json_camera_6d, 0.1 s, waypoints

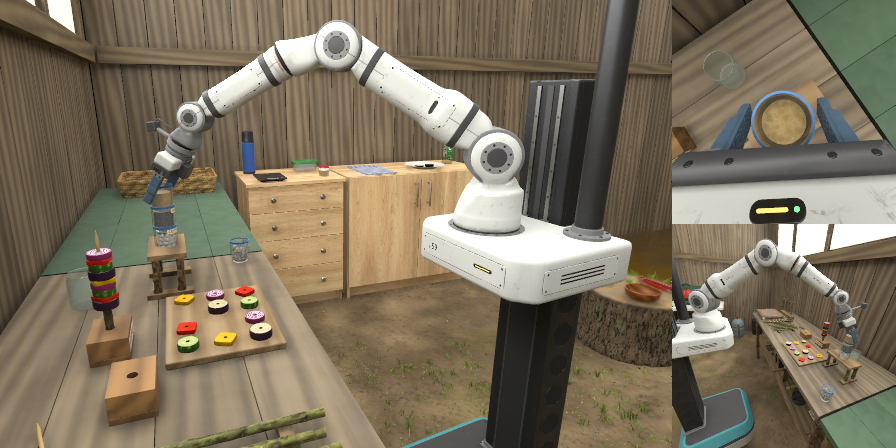R -445 -73 1135, -52 79 31, 16 -27 95, 72. Base. Camera 483, 0 -96 -27
{"arm": {"position": [-0.445, -0.073, 1.135], "rotation": [-0.838, -0.545, -0.014, 0.160, -0.271, 0.949], "gripper": 0.072}, "base": [0.000, 0.000, 0.000]}

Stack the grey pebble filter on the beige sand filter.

{"arm": {"position": [-0.439, -0.075, 1.135], "rotation": [-0.837, -0.548, -0.007, 0.168, -0.268, 0.949], "gripper": 0.072}, "base": [0.000, 0.000, 0.000]}
